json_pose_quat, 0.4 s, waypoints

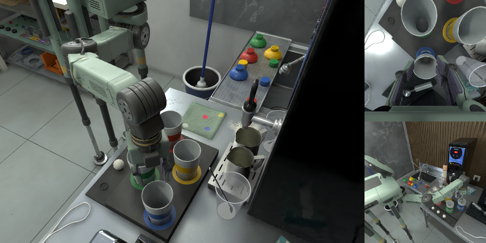R 700 -412 996, 0 0 -100, 58 82 0, 52. Base. Camera 980 -653 1578, -42 54 -73, 79 61 0
{"arm": {"position": [0.700, -0.412, 0.996], "rotation": [0.001, 0.302, 0.953, -0.001], "gripper": 0.052}, "base": [0.000, 0.000, 0.000]}

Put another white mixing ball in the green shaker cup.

{"arm": {"position": [0.610, -0.359, 1.001], "rotation": [-0.001, 0.303, 0.953, 0.001]}}
